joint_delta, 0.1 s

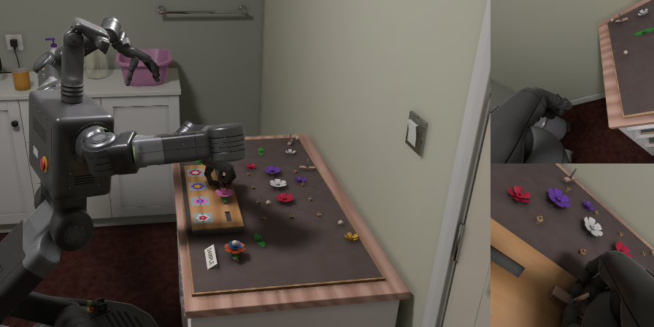R joints 109 38 -112 127 -127 89 -62, 452 -150 27, 2 0 -100, 91 -41 2, 3, tips 17 34 106, 18 57 108, 6 45 63, -10 43 56, -22 42 51. L joints 118 79 -70 122 -91 95 -137, 401 338 264, 0 0 -100, -100 0 0, 96, tips 15 12 123, 21 -106 124, 4 -106 125, -13 -107 122, -28 -104 102. Torso joints 202. Base. Camera -379 -1551 893, 50 75 -43, 84 -54 2

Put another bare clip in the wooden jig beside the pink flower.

R501500500499502500499501t500499500i500501500m500499500r500500500l500500500 B500500500
